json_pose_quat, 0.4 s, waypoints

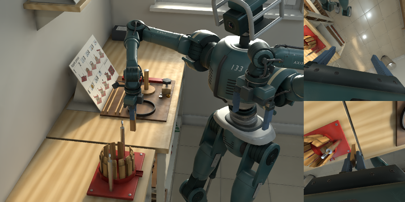R 382 -265 183, -1 -1 -100, -78 -63 2, 13. L 334 319 479, 0 0 -100, 0 100 0, 110. Base. Camera 1185 964 1158, -51 -69 -52, -81 59 1
{"right": {"position": [0.382, -0.265, 0.183], "rotation": [0.008, 0.902, -0.433, -0.003], "gripper": 0.013}, "left": {"position": [0.334, 0.319, 0.479], "rotation": [0.000, 0.000, 1.000, 0.001], "gripper": 0.110}, "base": [0.000, 0.000, 0.000]}

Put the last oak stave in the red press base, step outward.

{"right": {"position": [0.456, -0.187, 0.179], "rotation": [-0.002, 0.812, -0.583, -0.002], "gripper": 0.000}, "left": {"rotation": [0.000, 0.000, 1.000, 0.000]}}
